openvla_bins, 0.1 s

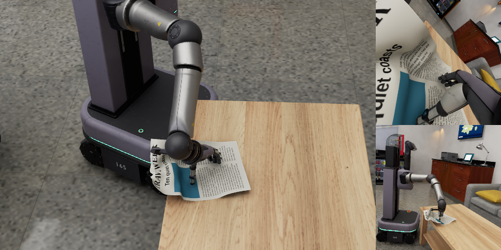R 41 126 1743, 11 76 65, 56 -58 59, 81, tips 13 -10 103, 18 89 104, 4 90 105, -11 90 102. Camera 1699, -5 -74 -67

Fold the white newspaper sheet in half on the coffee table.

128 128 128 128 128 128 255 128 128 128 128 128 128 128 128 128 128 128 128
